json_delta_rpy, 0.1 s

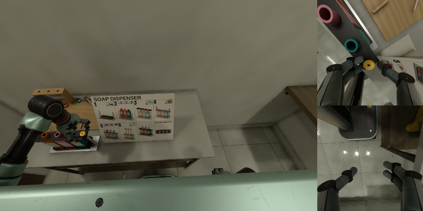R 129 -303 818, 0 0 -100, 100 0 0, 59, tips 0 -39 145, 12 38 146, -12 38 146. L 369 361 965, 0 -1 -100, 78 -62 0, 30, tips 0 24 146, 12 -23 146, -12 -23 147. Base. Camera 122 -3 1545, 56 -3 -83, -5 -100 0

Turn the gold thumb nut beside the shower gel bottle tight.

{"right": {"grip": 0.48}}
